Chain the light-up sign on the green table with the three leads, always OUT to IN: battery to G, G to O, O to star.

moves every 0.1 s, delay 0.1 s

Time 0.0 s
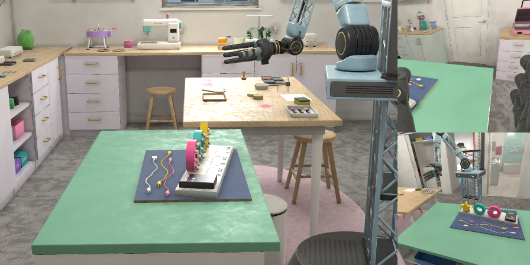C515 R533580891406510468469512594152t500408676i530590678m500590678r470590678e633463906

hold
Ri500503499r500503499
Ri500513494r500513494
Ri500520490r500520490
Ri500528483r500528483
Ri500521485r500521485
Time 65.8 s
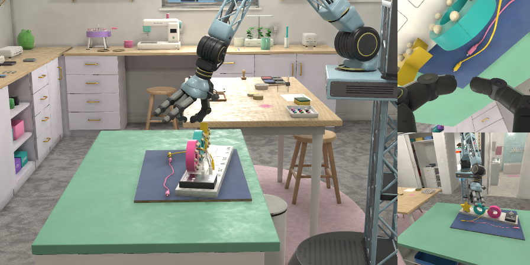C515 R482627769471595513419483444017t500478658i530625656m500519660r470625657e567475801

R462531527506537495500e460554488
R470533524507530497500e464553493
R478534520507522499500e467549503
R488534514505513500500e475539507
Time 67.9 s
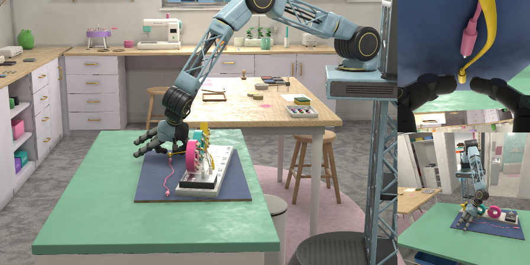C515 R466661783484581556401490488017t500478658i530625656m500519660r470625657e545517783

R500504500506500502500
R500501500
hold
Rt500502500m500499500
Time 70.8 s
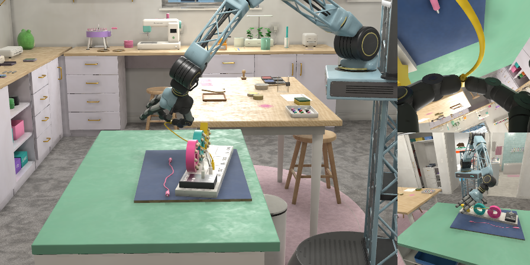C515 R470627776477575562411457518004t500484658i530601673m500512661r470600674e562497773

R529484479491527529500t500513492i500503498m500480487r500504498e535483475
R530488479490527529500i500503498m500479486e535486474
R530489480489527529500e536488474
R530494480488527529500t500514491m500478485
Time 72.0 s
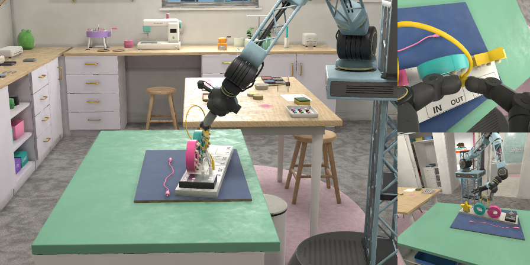C515 R504625749462572558550464579004t500485659i530603672m500512661r470604672e602490743

R518530484488520520500e525527470
R511529492493514516500t500518488i500498501m500472479r500498501e512527477
R504528498498509512500e501525484
R499525503502504508500t500519487i500498502m500470478r500498501e493523489
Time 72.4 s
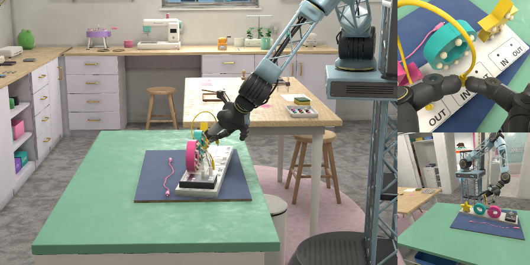C515 R511636743458571557577495564004t500485659i530602672m500512661r470602673e612500731

R497521505504501505500e490520493
R497517506504500503500i500497502r500497501e491517495
R497512504t500516489i500495502m500474481r500494503e494512496
R499506502501499501500t500513492i500494503m500479486r500492504e498506498
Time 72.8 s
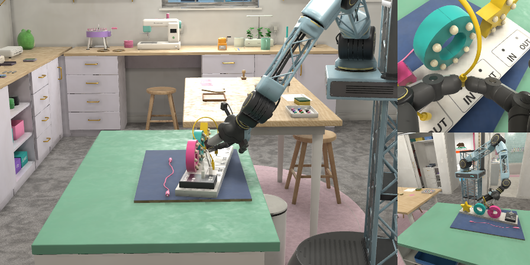C515 R510646745454564561580499560004t500485659i530599674m500512661r470599674e608510727

Rt500512493i500494502m500482489e500501500
Rr500497501
Ri500499500r500500499
hold
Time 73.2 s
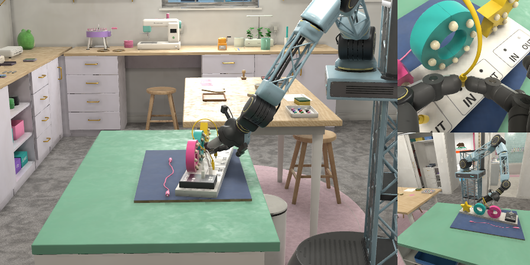C515 R510647745453564561579500561004t500485659i530592677m500512661r470592678e608510727

hold
R500502499
R500505498501500501500e495504500
R500507497e492504501
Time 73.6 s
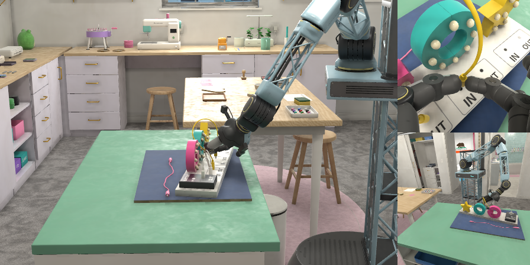C515 R510648744453563561579500561004t500485659i530593677m500512661r470593676e608511727

R500508498i500501500r500501500e491505501
R500507499t500513492m500480487
R501507500t500515491m500477485r500501500
R501505500t500517489m500474482
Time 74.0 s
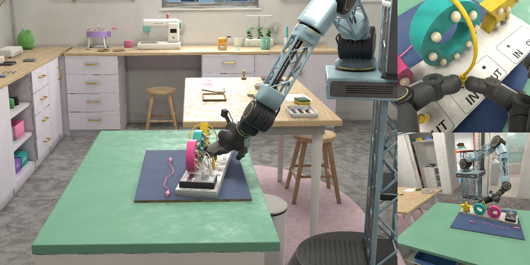C515 R510650744453563562579500561004t500485659i530594677m500512661r470594676e605512727

R501504500t500519487m500471479
Rt500521486m500468476
R501502500t500523484m500466473
hold
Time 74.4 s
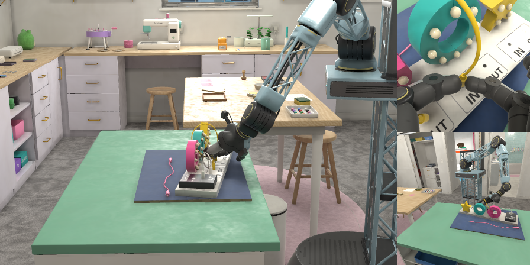C515 R510651744453563562580500561003t500485659i530594677m500512661r470594676e605513727

Rm500465472
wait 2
R500502500
R500503500
R500504500
R500504500501500499500
hold
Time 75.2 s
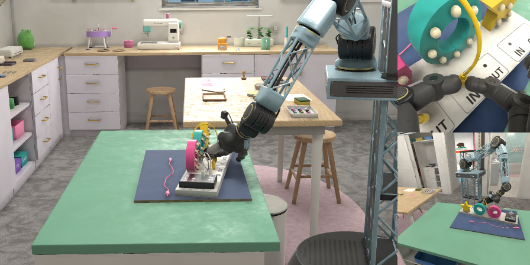C515 R510651744453563562579500561003t500485659i530594677m500512661r470594676e605514727

hold
hold
R501504501500499501500
hold
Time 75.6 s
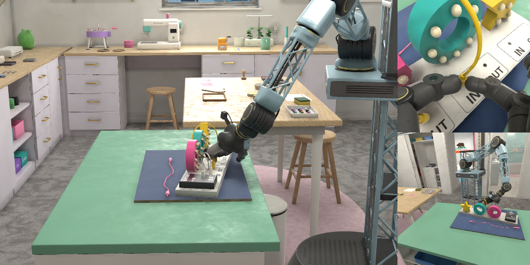C515 R510652744453563562580499560003t500485659i530594677m500512661r470594676e604514727

R501504500500500501500
hold
hold
R500503500500499500500
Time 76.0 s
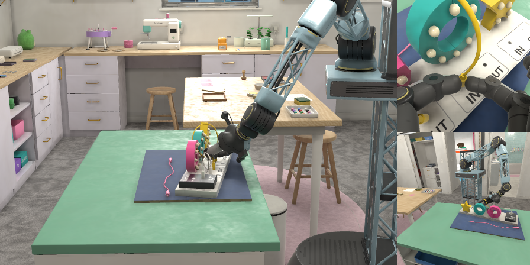C515 R510652744453563562580501560003t500485659i530594677m500512661r470594676e605514726

hold
R500504500500499501500
R500505500500499502500
hold
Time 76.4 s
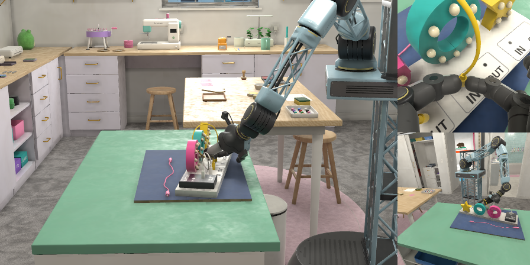C515 R510652744452562562580502560003t500485659i530594677m500512661r470594676e606514726

hold
R500504501
hold
hold
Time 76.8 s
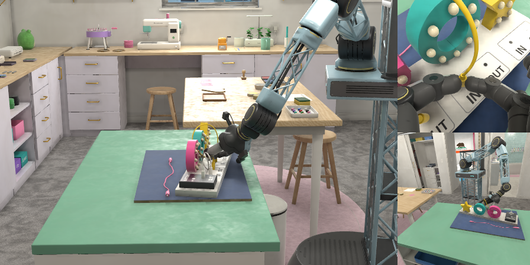C515 R510652744451562561580503560003t500485659i530594677m500512661r470594676e606515726

R500502501
R499500501500500501500i500501499m500466473
R499499501t500517488i500508496m500474481r500508496
Rt500506495i500519489m500491493r500517491
Rt500497498i500522487m500504498r500525485
